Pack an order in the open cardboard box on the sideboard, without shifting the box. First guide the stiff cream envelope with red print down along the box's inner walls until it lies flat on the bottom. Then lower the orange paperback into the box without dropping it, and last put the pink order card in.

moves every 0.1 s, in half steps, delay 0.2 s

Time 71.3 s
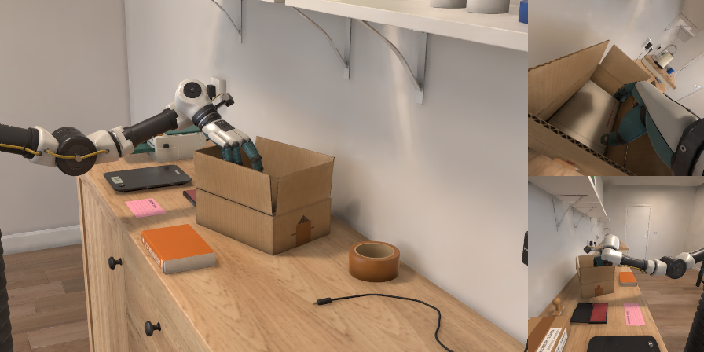C518 R488637670517598489573480435081t515499624i524594625m507594625r490541566l479539560e390620663

R497518506503500509500
R495516505501500506500
R495516503
R495514503
R493502505
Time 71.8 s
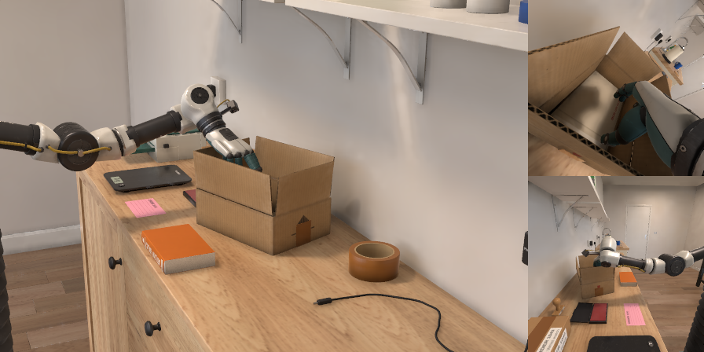C518 R488644671508599492575489435081t515499624i524594625m507594625r490541566l479539560e391618663

R491488507
R491474505
R495458503
R498444500
R498432498
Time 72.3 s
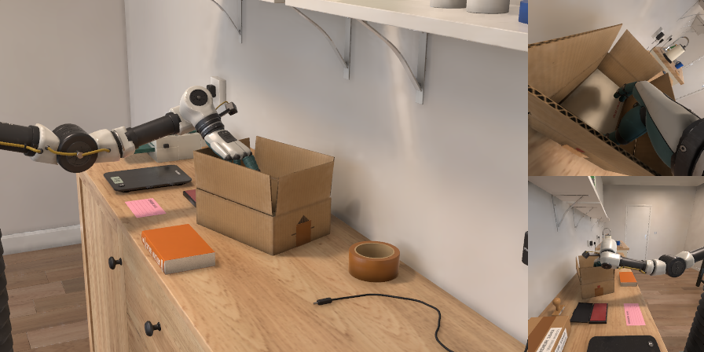C518 R487642672508599492575489435081t515499624i524594625m507594625r490541566l479539560e391617663

R501416494
R503404492
R503406492
R503420496
R500446498
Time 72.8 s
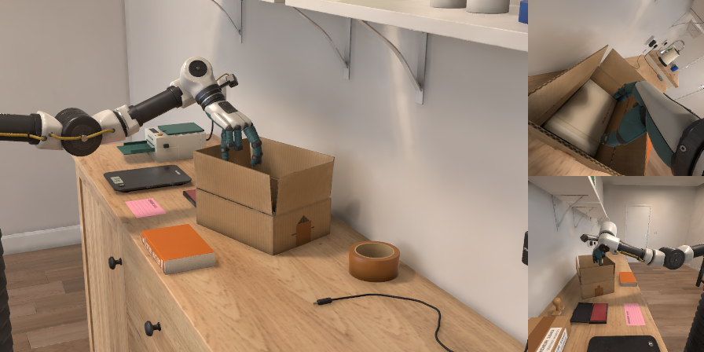C518 R488621671509599492575489435081t515499624i524594625m507594625r490541566l479539560e395603664

R498468498
R496486499
hold
hold
hold
